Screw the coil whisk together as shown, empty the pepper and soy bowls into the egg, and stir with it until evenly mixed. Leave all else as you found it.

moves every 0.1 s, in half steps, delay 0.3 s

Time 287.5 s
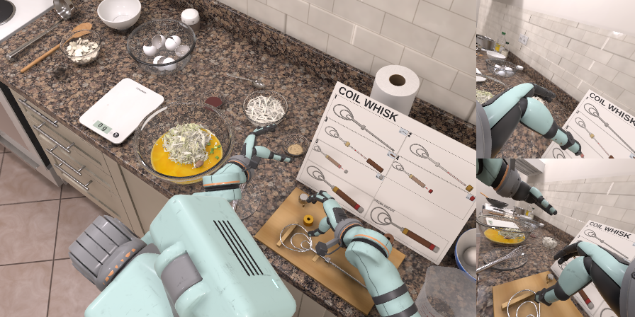C554 R537767401453585526502472596065t513500604i518578605m503579605e585760302 L520742436590531531532500405081t513510603i518411604m503411605e437778380

R476496505498456468500
R482494503498456468500
R486496504498456468500
R491500504498458471500
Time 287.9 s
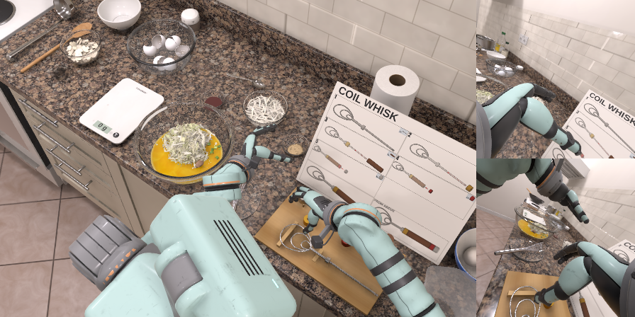C554 R531767403466593511468477592066t513500605i518578605m503579605e589748315 L520742436590531531532500405081t513510603i518411604m503411605e437778380

R493506500499462474500e484478535
R496520500499472478500
R496534500499480486500
R497550498501488491500
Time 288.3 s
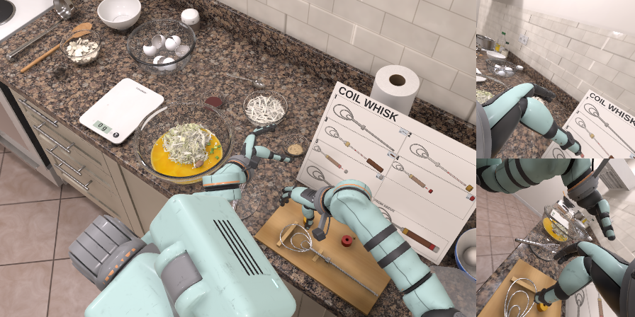C554 R529768404487599502435490576066t513500605i518578605m503579605e588738325 L520742436590531531532500405081t513510603i518411604m503411605e437778379

R499562497500494496500
R499570497
R499566497
R499540497
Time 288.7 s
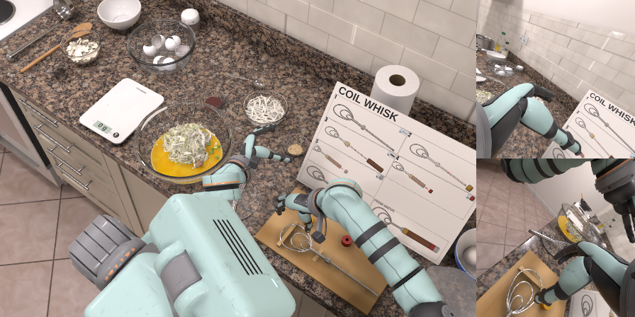C554 R529778404500600500422500563066t513500605i518578605m503579605e585740329 L520742436590531531532500405081t513510603i518411604m503411605e437778379

R499512497
hold
hold
hold
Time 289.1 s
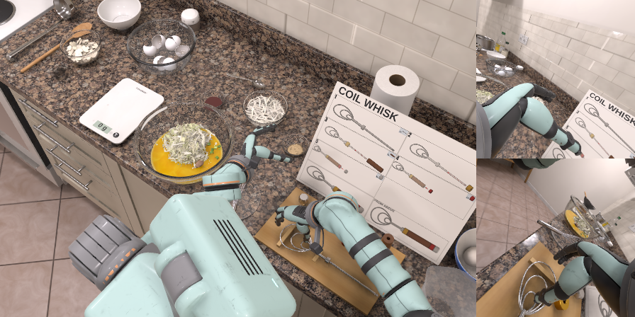C554 R529789404500600500422500563066t513500605i518578605m503579605e581746327 L520742436590531531532500405081t513510603i518411604m503411605e437778379

hold
R499494497
R499492497
hold
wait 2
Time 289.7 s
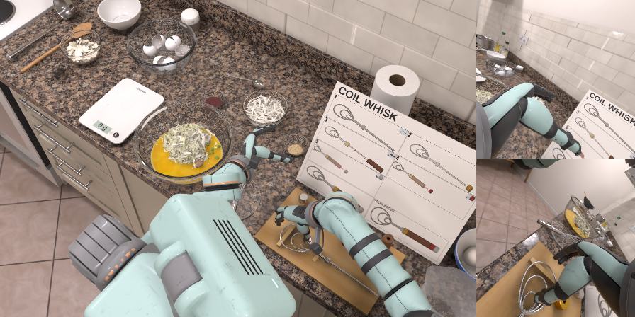C554 R529789404500600500422500563066t513500605i518578605m503579605e581746327 L520742436590531531532500405081t513510603i518411604m503411605e437778379

R502508497
R502520497
R499522497
R501520498501498498500
R501514498
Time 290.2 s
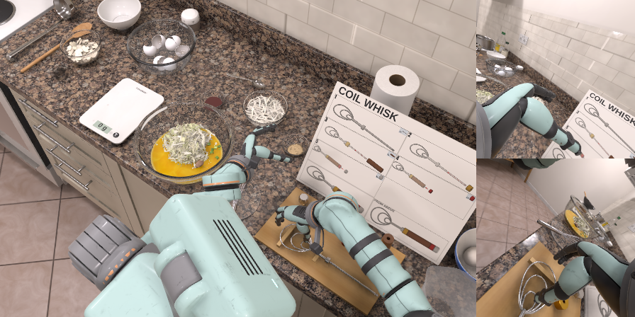C554 R529790404500600500422500563066t513500605i518578605m503579605e581747326 L520742436590531531532500405081t513510603i518411604m503411605e437778379

R499510497
R499510497
R501510498
R499506497
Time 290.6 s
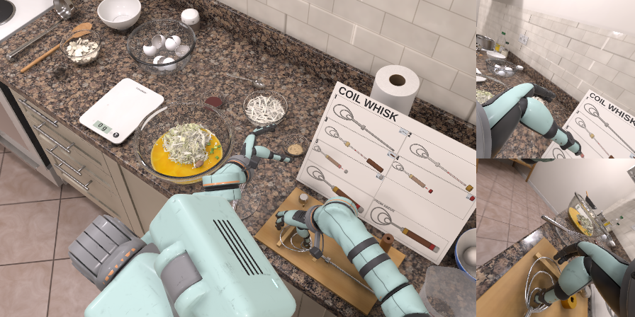C554 R529795404500600500422500562066t513500605i518578605m503579605e580749326 L520742436590531531532500405081t513510603i518411604m503411605e437778379

hold
hold
hold
hold
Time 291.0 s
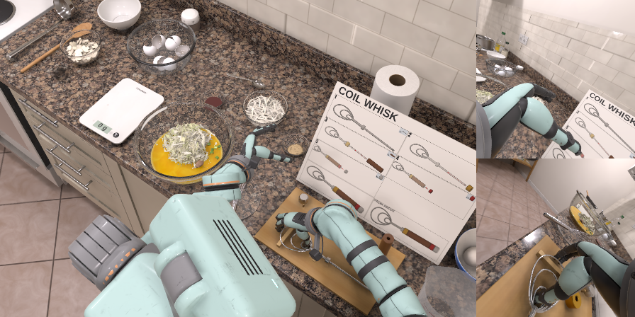C554 R529797404500600500422500562066t513500605i518578605m503579605e579750325 L520742436590531531532500405081t513510603i518411604m503411605e437778379

Rt500503500i500497500m500497500 Lt500498501i500502501m500503500
Rt500508500i500491500m500491500 Lt500492501i500508501m500508500
Rt500512500i500488500m500488500 Lt500489501i500511501m500512500
Rt500512500i500488500m500488500 Lt500488500i500512500m500512500
Rt500498500i500501500m500488500 Lt500488500i500511500m500512500
Rt500499500i500499500m500494500 Lt500494500i500503500m500502500
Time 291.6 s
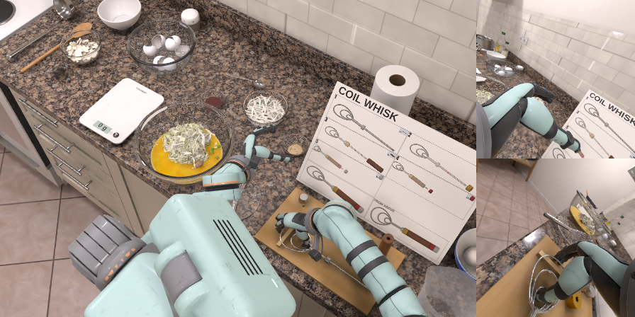C554 R529797404500600500422500562057t513504605i518573605m503574605e579750325 L520742436590531531532500405077t513506604i518416606m503415605e437778379

Rt501510500i500494500m500500499 Li500501500m500501500
Rt501523498i500487499m500499499 Lt500496500i500501500m500501500
Rt502529496i499484498m500497499 Lt500487499i500508499m500506499
Rt502525496i499483498m500495499 Lt500498500i500501500m500502500
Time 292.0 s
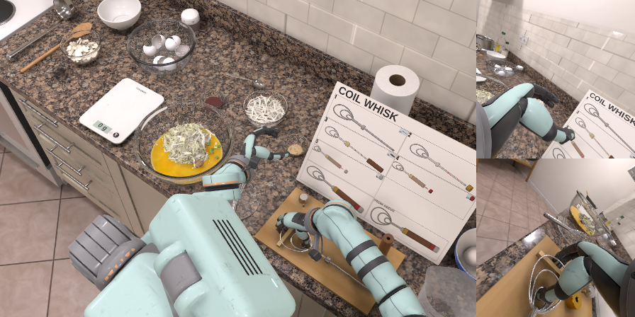C554 R529797404500600500422500562051t512504605i518571605m503565606e579750325 L520742436590531531532500405055t513494605i518427606m503426605e437778379

R501494498t502524495i499480497m500492499 Lt500496500i500504500m500503500
R501482498500502500500 L505500496500506504500t500506500i500498500m500500501
R499470497 L510504494500510507500t500504500
R502466497498498499500 L513506494500512507500
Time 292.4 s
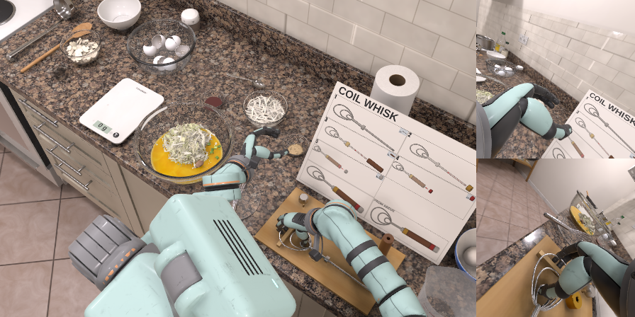C554 R529797404500600500422500562044t512511605i518570605m503565605e579750325 L520742436590531531532500405044t513486604i518431605m504429605e437778379

R505466496498494496500m500498499 L514506492499512509500
R506470494498488492500t503521495i499485497m500494498 L514506492499512509500
R507474492495482488500i500487498m500496499 L513506494499512509500
R510478490495476485500 L511506493501512510500
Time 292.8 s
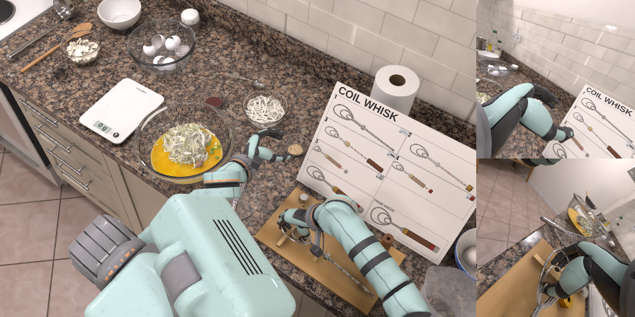C554 R529791404501600500421501562031t512516603i518562604m503558604e581747326 L523744435590536524525501403050t513491604i518429605m504429606e436777382

R513480489494472483500 L511506493502512508500
R513480486493470480500 L511504493500512507500
R513480486493468480500 L508504493499512509500
R513480486495470481500 L508504493499512509500
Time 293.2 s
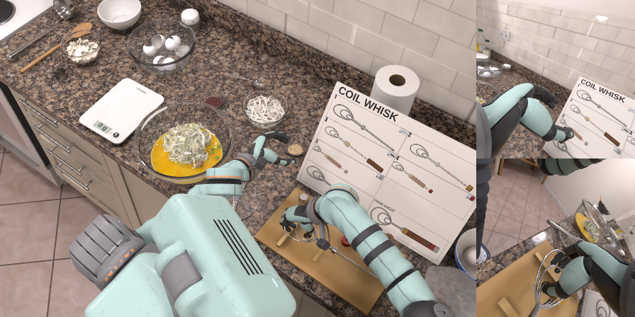C554 R532787402511599498413511549028t512516604i518560603m503554603e582742329 L526746434589542516516503401050t513492604i518429605m504429606e435775385

R513480486493470480500 L509504492500512507500
R515480486493470480500 L509504492502512508500e490486524
R513480486493470480500 L508504493501512510500e490486524
R513482486495470481500 L507506492499512509500
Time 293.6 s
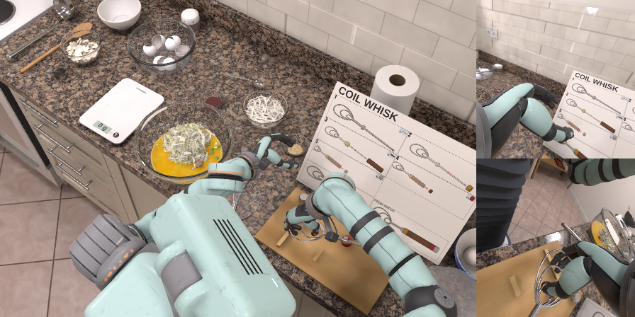C554 R535783400524597498408524530028t512517604i518560604m503554603e583735334 L528748433588547509508503400050t513492604i518429605m504429606e435774389

R514482485495470481500 L507504492500512507500
R515484486496472479500 L507504492502512508500
R515486486500472479500 L507504492502512508500
R515488483502470480500 L507504492502512508500
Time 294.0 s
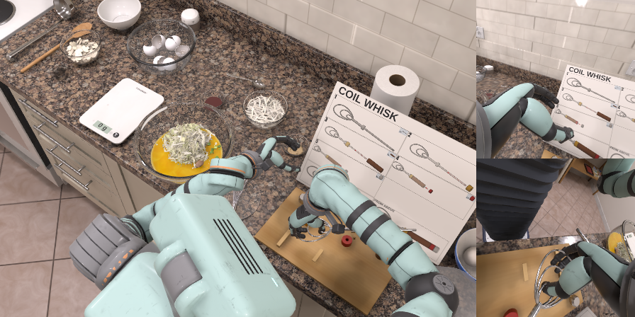C554 R539780398539592501408539506028t512517604i518560604m503554603e582728338 L530750431585553501499504400050t513492604i518429605m504429606e433771393

R515492483505470480500 L507504492502512508500
R515494483507470481500t504521495 L505502491502514508500
R515494483508470482500 L504502493501514510500
R515494483508470482500e510504490 L504502493501512510500
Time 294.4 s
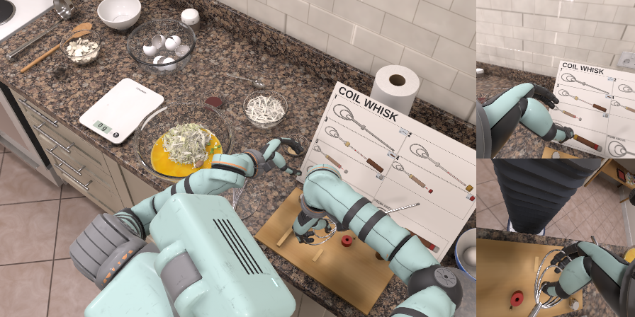C554 R543777395552584513417554484028t512516604i518560604m503554603e583724339 L531752430581559494488505401050t513492604i518429605m504429606e432769396

R517494482508470482500 L504502493500512507500
R517494482508470482500 L501504494500512507500
R516494484508472482500 L501502494502512508500
R516496484508472482500 L501502494503512506500
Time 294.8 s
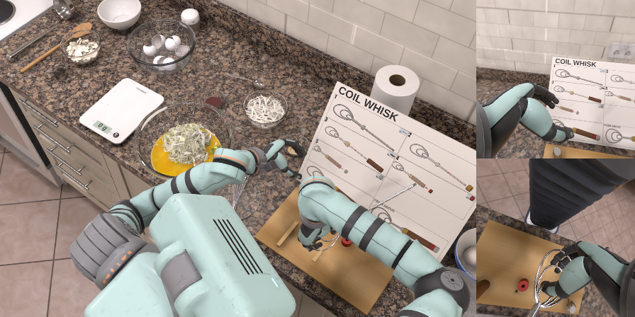C554 R546776392558575531431566469028t513516604i518560604m503554603e585723337 L532753429576564487478505403050t513492604i518429605m504429606e431766400

R515496483510470483500 L502502492503512506500
R517496482512470484500 L501502494502512508500
R519496483513470486500 L501502494502512508500
R519498483516470488500 L500500493502512508500
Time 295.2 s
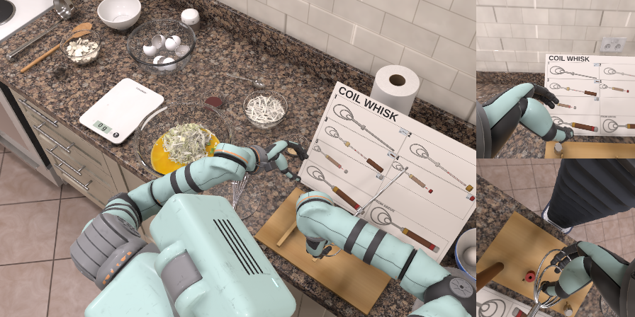C554 R550775390559564550449577461028t513516604i518560604m503554603e589724334 L532755428571568481469505405050t513492604i518429605m504429606e430763403

R519498483518472489500 L499500495502512508500
R520496482518472489500 L499500495503514506500
R517496482518470489500e526524443 L499500495503514506500
R519498483518470489500 L499500495502512508500
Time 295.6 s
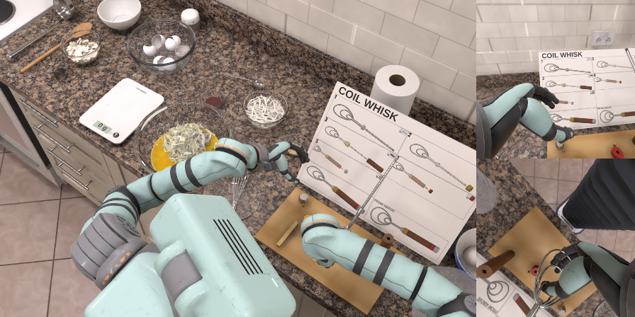C554 R554775387551552569467585460028t513516604i518560604m503554603e594726326 L532756427564573476460505408050t513492604i518429605m504429606e429760406

R519498483519470490500 L497500494503512506500
R519500483518470492500 L496500495503512506500
R520500486518470492500 L496500495502512508500
R520498486518470492500 L498500496503514506500
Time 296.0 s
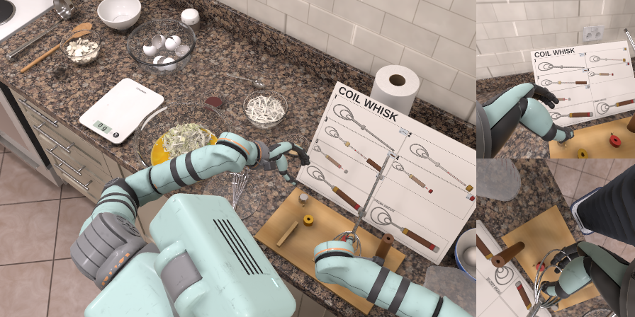C554 R558774385536538585482592466028t513516604i518560604m503554603e600730314 L532757426557577471451504413050t513492604i518429605m504429606e428756409

R521498484519470495500 L495498497503514506500
R520498486520470498500 L493498496503512506500
R520498486521470500500 L495498497503512506500
R519498483521468500500 L495498497503512506500
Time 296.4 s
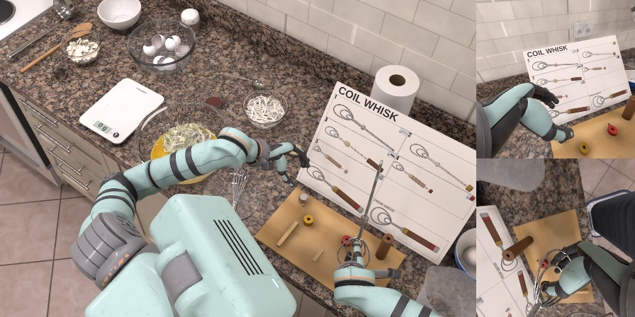C554 R561774382520526595493597475028t513516604i518560604m503554603e605731300 L531757425551580468443504418050t513492604i518429605m504429606e427753411

R521498484521468500500 L493498496503512506500
R521500487520470502500 L492498498503514506500
R520500489520470502500 L492498498503514506500
R520498489521470503500 L494498499501512505500
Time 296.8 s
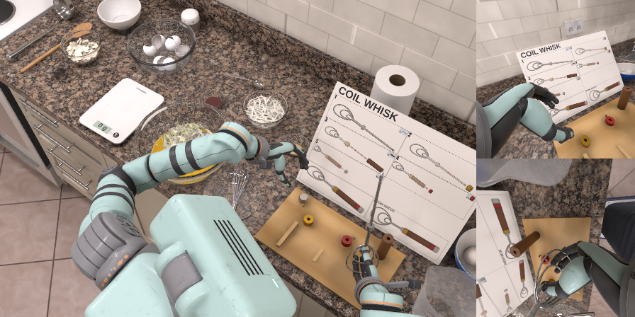C554 R565774379494509599499600491028t513516604i518560604m503554603e608727285 L530758425543583465435502424050t513492604i518429605m504429606e427750414

R519498488520472502500 L494496499501512505500
R511500493511482502500 L495496497502508504500
R502498497
R498496499502498501500
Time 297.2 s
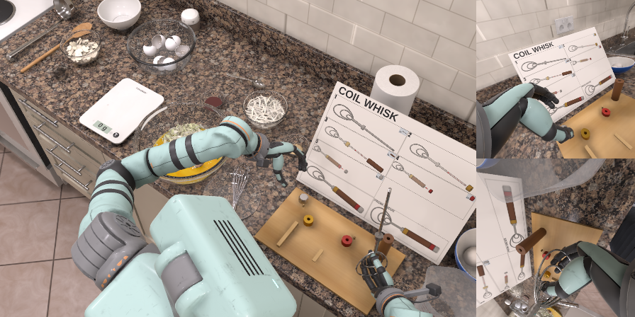C554 R569774377472494596497600506028t513516604i518560604m503554603e609723275 L528758425535586463427500431050t513492604i518429605m504429606e426747416

hold
hold
hold
hold
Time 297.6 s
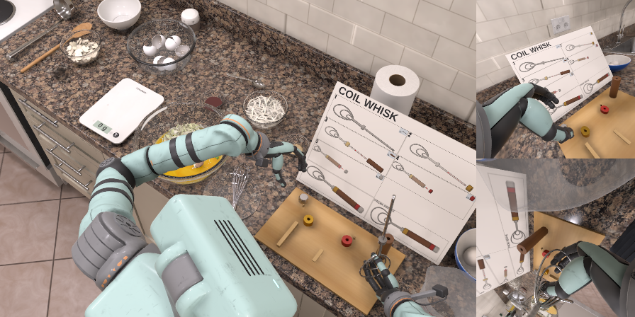C554 R570774376466490594496600509028t513516604i518560604m503554603e609721273 L528758424533587463426500433050t513492604i518429605m504429606e426746416

hold
R497498501 L497496498
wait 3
L520496477482500487500t500494500i500506500m500506499
L542494455462502473500t500488500i500512500m500512499
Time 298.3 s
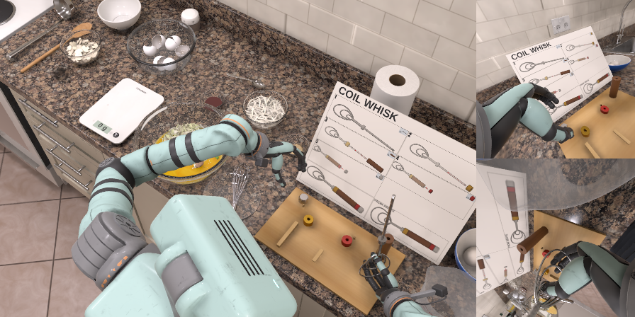C554 R570774377466490594496600509028t513516604i518560604m503554603e609721273 L528758424534587463426500433050t513492604i518429605m504429606e426746416

L549494448457502470500t500488500i500512500m500512500
L550496446457502470500t500494500i500503500m500502500
L549496448458500469500t500501500i500501500m500501500
L547496447456500468500t500500499m500501500
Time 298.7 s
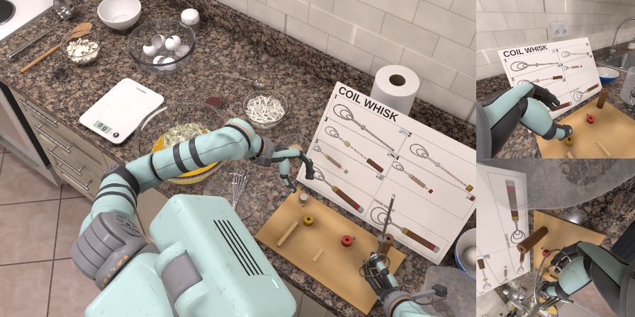C554 R570774377466490594496600509028t513516604i518560604m503554603e609721273 L534757418543574448425497434036t513485605i518437605m504437605e429750414

L548498445455502469500t501492498i500507499m500505499
L550498446457502470500t500498500i500502500m500502500e545554438
L550498446459500471500t500496500i500502500m500501500
L549498443461500472500t501489498i500507499m500504499
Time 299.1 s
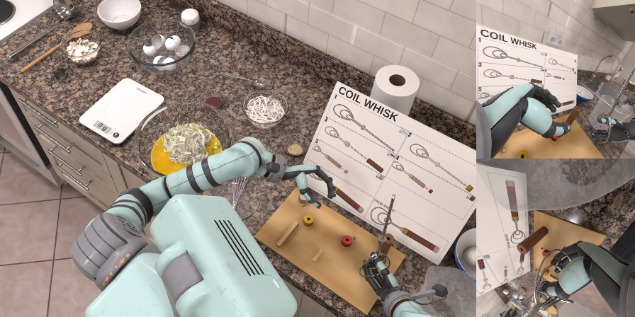C554 R570774377466490594496600509028t513516604i518560604m503554603e609721273 L546756405556541428423493436030t513482604i518440605m504440605e435761405

L547496444467500476500t500499500i500501500m500501500
L543496446478500482500t500491498i500507499m500504499
Rt503522494i499489499 L538494450489500491500t499507502i500496501m500498501e529508478
L532494454e519498499
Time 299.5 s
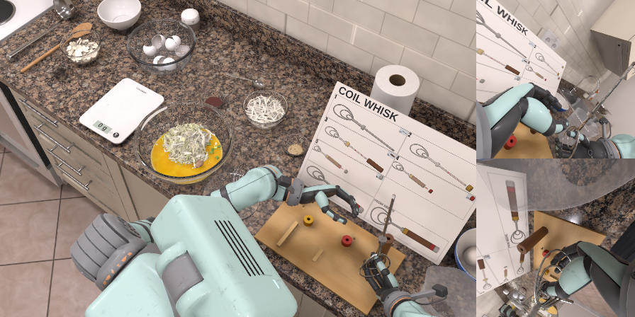C554 R570774377466490594496599509028t513516604i518560604m503554603e609721273 L558755393560505420421490440017t513474603i518445605m504443605e445772392

L524496463498500499500e514494508
L520494470t500503500e512492512
L516496472e512494507
L514496476e510494506
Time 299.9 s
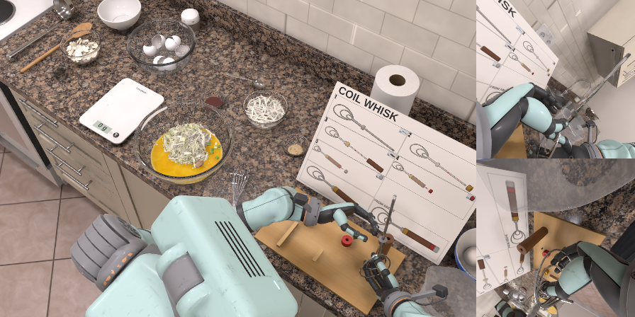C554 R570774376466490594496599509028t513517603i518561604m503554603e609722273 L566754382560495420420490441021t513477605i518444605m504443605e452774386

Le506496506
L499496497
hold
hold
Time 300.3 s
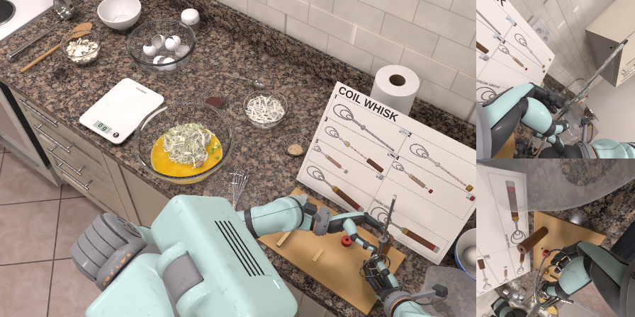C554 R570774376466490594496599509028t513517603i518562604m503554603e609722273 L570753377560495420420490441024t513479604i518443605m504442605e455773387

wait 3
L496496500
hold
L496498500
hold
hold
Lt500495500i500505500m500505500
hold
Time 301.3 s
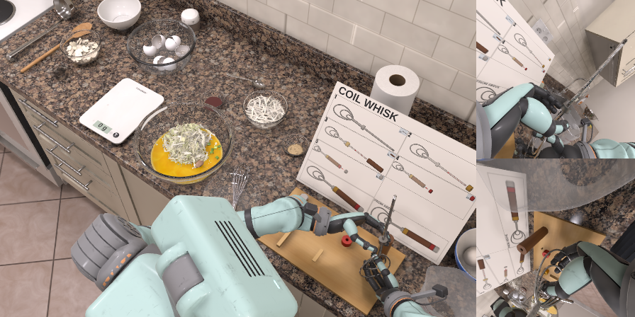C554 R570774376466490594496599509028t513517603i518562604m503554603e609722273 L570753377560495420420490441024t513479604i518443605m503442605e455773388

Li500506500m500505500
Lt500496500i500506500m500506500
Lt500497500i500506500m500505500
Lt500497501i500506500m500506500
Lt500496500i500507499m500506499
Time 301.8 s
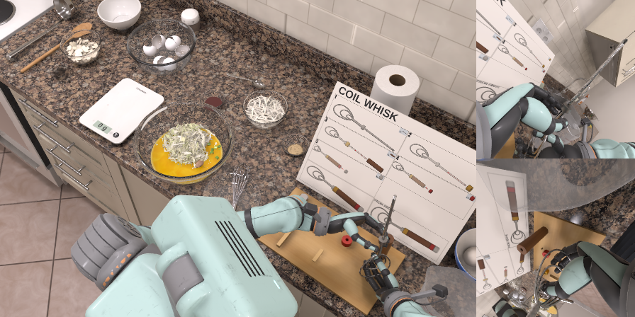C554 R570774376466490594496599509028t513517603i518562604m503554603e609722273 L570753377560495420420490441015t513474604i518447606m504447605e455773388

Lt500496500i500501499m500506499
Lt500498499i500502499m500501499
Lt501490497i499506498m500502499
Lt502483494i499512496m500505497
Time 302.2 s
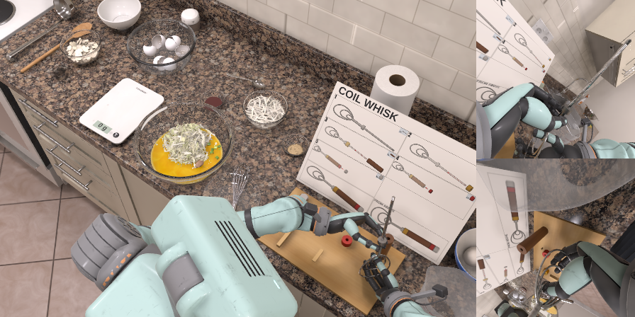C554 R570774376466490594496599509028t512517603i518562604m503554603e609722273 L570753377560495420420490441007t513472605i518452606m504452606e455773388

Lt502479491i499515494m500508496
Lt502480492
hold
Lm501507497
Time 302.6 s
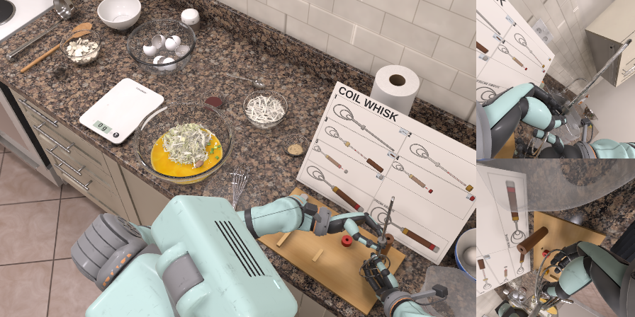C554 R570774376466490594496599509029t512517603i518562604m503554603e609722273 L570753377560495420420490441004t513470604i518454606m503453606e455773388

hold
hold
hold
hold
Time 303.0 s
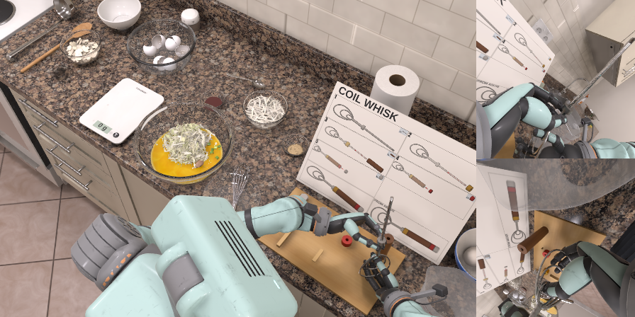C554 R570774377466490594497600509029t512516603i519561604m503554603e609721274 L570754377560495420420489441003t514470605i522456605m503454605e455773388

L496494500
L496492500
Lt501479491i494514493
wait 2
R498500496494504499500t503512498i499494499
R498502496489506496500t501500500i500501500
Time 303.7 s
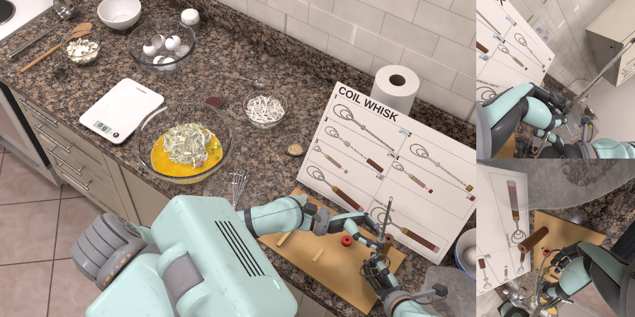C554 R570773377466490593497600509029t512516603i519561604m503554603e609721274 L570753377560495420420489441002t514471605i523457605m503455605e455773388

R498502496487506495500t501500500m500501500
R498500496487506495500t501500500i500503500m500502500
R498500496489506496500t500501500i500503500m500503500
R498500496489506496500t500501500i500503500m500504500
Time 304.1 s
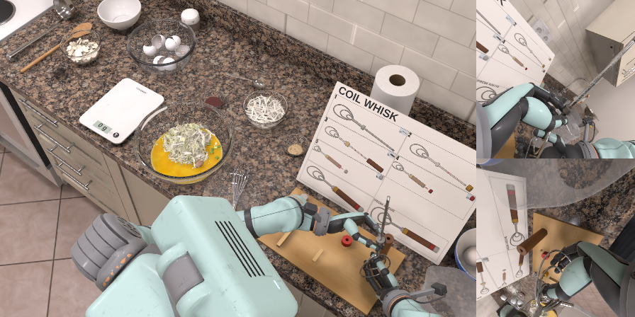C554 R570774376468496595499600504032t511512603i519561604m503554603e610719275 L570753377559495420420489441003t514472605i523458604m503456605e455773388

R498500496487504495500t500495501i500510501m500514502 Lt502477491i494513494m501504498
R496498495487504495500t500489501i499517501m500519502
R496498495487506495500t500486500i499518500m500519502
R498498496487506495500t501491500i499508500 Lt504477491i500511495
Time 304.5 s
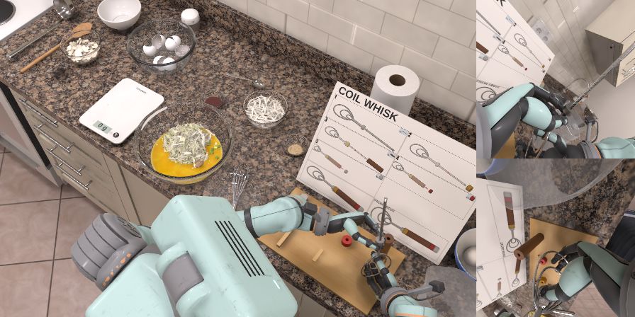C554 R571775376472505596503600495040t512509603i519565604m503558603e611716278 L570753377559495420420489441003t514472605i522458604m503456605e455773388

R498498499487506495500t501497500i500501500m500506500
R497498498487506495500t501501500i500497500
R497496498487504495500t500502500i500498500 Lt505479491i498514493m500507497
R498496496490504494500t500502500
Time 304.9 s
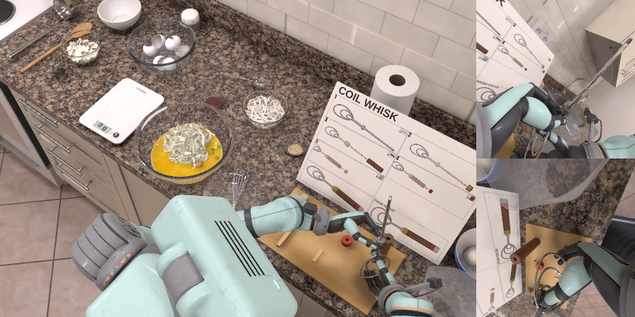C554 R571775375476515596506599487070t512497604i518582605m503577605e611712282 L570753377560495420420490441003t512470605i515456605m504455605e455773388

R498498499493504496500
Li496515493
hold
R497496498
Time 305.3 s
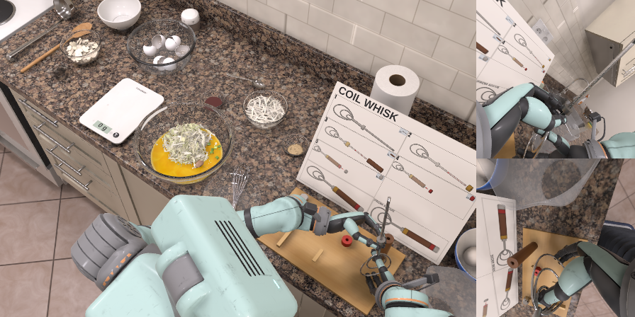C554 R571776374481524595509597477068t513498604i518580605m503579605e612708286 L570753377560495420420490441002t513470605i520456605m504454605e455773388

Li499514494
R499496502504498498500
R502496504506498494500
R501496503
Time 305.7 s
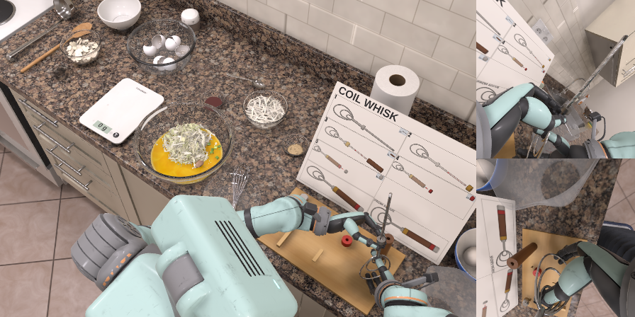C554 R571776374482526595509597476068t513499604i518580605m503579605e612708286 L570753377560495420420490441003t513470604i517455605m504454605e455773388

R497496501501500498500
R497496501501500498500 Li497515493
hold
R497498498t500503500i500497500m500497500
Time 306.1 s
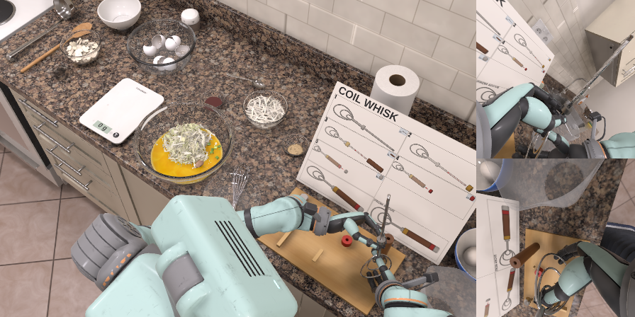C554 R572776375481524595512597478068t513499604i518580605m503579605e611709286 L570753377560495420420490441003t513469604i519455606m504454606e455773388

Rt500508501i500494501 Li495515492
R497500498t500517501i499489501m500494500
R499498495496500500500t500501500i500499500m500499500
R498496492490502501500
